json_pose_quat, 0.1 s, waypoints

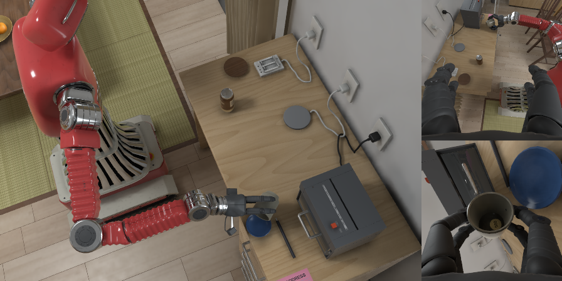R 522 -656 802, 88 -22 -42, -33 37 -87, 51, tips 19 -35 147, 18 32 146, -18 33 146, -18 -36 146. L 462 18 1153, 3 -74 -67, -99 -9 5, 126, tips 18 74 147, 18 -74 147, -18 -74 147, -18 74 147. Camera 276 -1020 2160, 11 43 -90, 93 -36 -6
{"right": {"position": [0.522, -0.656, 0.802], "rotation": [0.388, -0.420, 0.732, -0.370], "gripper": 0.051, "thumb": [0.019, -0.035, 0.147], "index": [0.018, 0.032, 0.146], "middle": [-0.018, 0.033, 0.146], "ring": [-0.018, -0.036, 0.146]}, "left": {"position": [0.462, 0.018, 1.153], "rotation": [0.288, 0.681, -0.610, 0.283], "gripper": 0.126, "thumb": [0.018, 0.074, 0.147], "index": [0.018, -0.074, 0.147], "middle": [-0.018, -0.074, 0.147], "ring": [-0.018, 0.074, 0.147]}}

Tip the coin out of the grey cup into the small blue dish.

{"right": {"position": [0.524, -0.663, 0.793], "rotation": [0.390, -0.311, 0.824, -0.269], "gripper": 0.037, "thumb": [0.018, -0.024, 0.144], "index": [0.018, 0.015, 0.142], "middle": [-0.018, 0.015, 0.142], "ring": [-0.018, -0.020, 0.143]}}
